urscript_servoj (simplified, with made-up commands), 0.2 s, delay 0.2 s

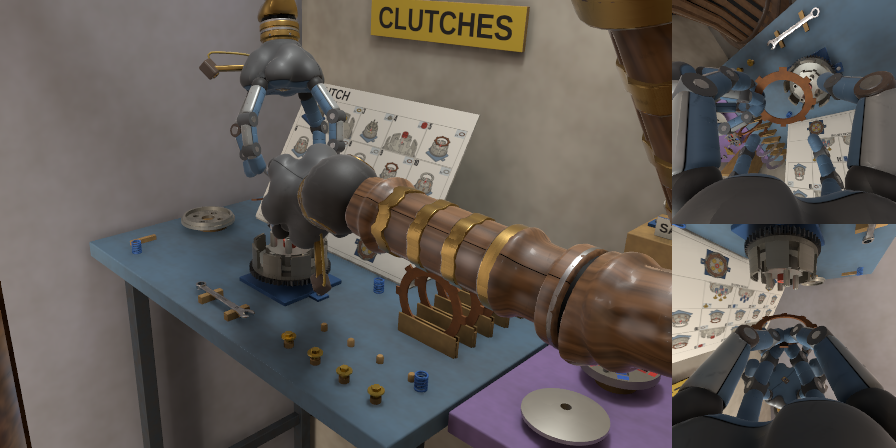R joints 54 35 -119 111 -20 -33 10, 598 158 994, 67 66 -33, -32 67 67, 1, tips 0 -10 177, 10 -1 177, -1 11 177, -11 1 178. L joints 44 89 -114 91 110 -66 -52, 647 206 1027, -24 -24 -94, -2 97 -25, 126, tips 0 73 179, 72 0 179, 0 -73 179, -73 0 179. Torso joints 515. Base. Camera -146 -354 1307, 80 48 -36, 52 -86 1
right: servoj([0.9452, 0.6063, -2.0788, 1.9296, -0.3558, -0.5822, 0.1689])
right: rq_move(253)
right: set_thumb([0.000, -0.010, 0.177])
right: set_index([0.010, -0.001, 0.177])
right: set_middle([-0.001, 0.011, 0.177])
right: set_ring([-0.011, 0.001, 0.178])
left: servoj([0.7714, 1.5466, -1.9900, 1.5937, 1.9160, -1.1598, -0.9009])
left: rq_move(91)
left: set_thumb([0.000, 0.073, 0.179])
left: set_index([0.072, 0.000, 0.179])
left: set_middle([0.000, -0.073, 0.179])
left: set_ring([-0.073, 0.000, 0.179])
set_torso([0.515])
set_base([0.000, 0.000, 0.0000])

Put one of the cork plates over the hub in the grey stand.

right: servoj([0.9466, 0.6051, -2.0798, 1.9278, -0.3577, -0.5801, 0.1698])
right: rq_move(255)
right: set_thumb([0.000, 0.021, 0.153])
right: set_index([-0.034, 0.001, 0.137])
right: set_middle([0.002, -0.032, 0.138])
right: set_ring([0.034, -0.004, 0.137])
left: servoj([0.7682, 1.5001, -2.0081, 1.5798, 1.8996, -1.1400, -0.9025])
left: set_index([0.073, 0.000, 0.179])
set_torso([0.516])
